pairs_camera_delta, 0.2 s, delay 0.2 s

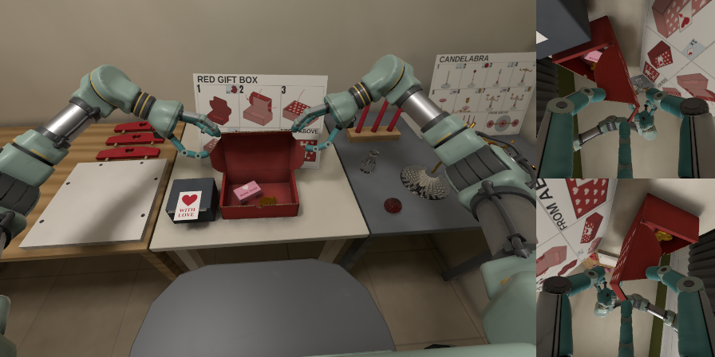R 92 -122 588, -80 48 37, -1 60 -80, 63, tips 0 -41 147, 35 20 147, -31 20 145. L -154 -105 576, 80 38 46, -17 -59 79, 62, tips 0 41 146, 35 -20 146, -31 -19 145. Base. Camera 561, 0 -65 -76

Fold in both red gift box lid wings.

R: position x=-1 y=+1 z=+0 rotation rx=+0.3 ry=+0.6 rz=-0.1 grip=+5 thumb thumb_x=+0 thumb_y=+0 thumb_z=+0 index index_x=+1 index_y=+1 index_z=+0 middle middle_x=-6 middle_y=+2 middle_z=+1 | L: position x=+1 y=+1 z=-1 rotation rx=+0.2 ry=-0.5 rz=+0.2 grip=+5 thumb thumb_x=+0 thumb_y=+1 thumb_z=+0 index index_x=+0 index_y=+0 index_z=+0 middle middle_x=-8 middle_y=-1 middle_z=+2
